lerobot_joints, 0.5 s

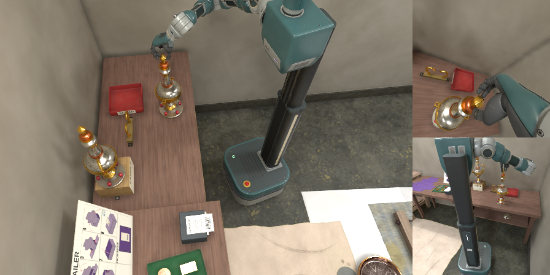R joints 23 61 -26 125 30 -98 75, 473 -307 1131, 0 0 -100, 79 -61 0, 34, tips 14 21 124, 24 70 126, 6 70 125, -10 42 57, -22 41 52. Torso joints 906. Base. Camera 669 761 2165, -19 -48 -86, -93 36 0
{"j1.pos": 23.1, "j2.pos": 60.5, "j3.pos": -26.4, "j4.pos": 125.2, "j5.pos": 30.0, "j6.pos": -97.5, "j7.pos": 74.8, "grip.pos": 35, "thumb_x.pos": 14.3, "thumb_y.pos": 21.3, "thumb_z.pos": 124.2, "index_x.pos": 24.3, "index_y.pos": 70.0, "index_z.pos": 125.8, "middle_x.pos": 5.8, "middle_y.pos": 69.7, "middle_z.pos": 125.4, "ring_x.pos": -9.7, "ring_y.pos": 42.3, "ring_z.pos": 56.9, "little_x.pos": -22.0, "little_y.pos": 41.0, "little_z.pos": 51.7, "t1.pos": 905.8, "forward.pos": 0.0, "left.pos": 0.0, "turn_left.pos": 0.0}

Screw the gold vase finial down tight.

{"j1.pos": 15.0, "j2.pos": 72.7, "j3.pos": -21.6, "j4.pos": 124.5, "j5.pos": 43.9, "j6.pos": -71.1, "j7.pos": 52.7, "grip.pos": 33, "thumb_x.pos": 14.5, "thumb_y.pos": 23.5, "thumb_z.pos": 124.2, "index_x.pos": 23.3, "index_y.pos": 70.2, "index_z.pos": 125.7, "middle_x.pos": 5.7, "middle_y.pos": 70.1, "middle_z.pos": 125.4, "ring_x.pos": -9.7, "ring_y.pos": 40.2, "ring_z.pos": 65.2, "little_x.pos": -21.4, "little_y.pos": 39.5, "little_z.pos": 57.0, "t1.pos": 905.8, "forward.pos": 0.0, "left.pos": 0.0, "turn_left.pos": 0.0}
